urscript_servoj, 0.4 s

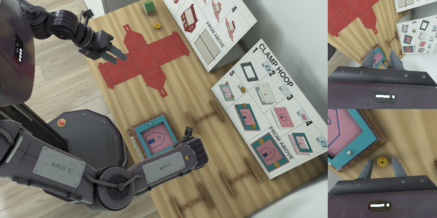R joints 50 27 -84 47 -56 -17 -154, 503 -243 22, -1 0 -100, 98 -22 0, 49. L joints -36 30 -37 137 33 -50 -94, 331 102 248, 63 -19 -76, 72 -23 65, 39. Torso joints 920. Base. Camera 381 -424 1134, 8 34 -94, 99 -16 2
servoj([0.8707, 0.4655, -1.4608, 0.8203, -0.9747, -0.2891, -2.6902]) # right
rq_move(142) # right
servoj([-0.6274, 0.5281, -0.6458, 2.3981, 0.5673, -0.8677, -1.6450]) # left
rq_move(164) # left
set_torso([0.920])
set_base([0.000, 0.000, 0.0000])

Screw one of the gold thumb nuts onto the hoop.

servoj([0.8631, 0.4465, -1.4722, 0.7853, -0.9487, -0.2778, -2.7139]) # right
rq_move(234) # right
set_base([0.000, 0.000, -0.0001])
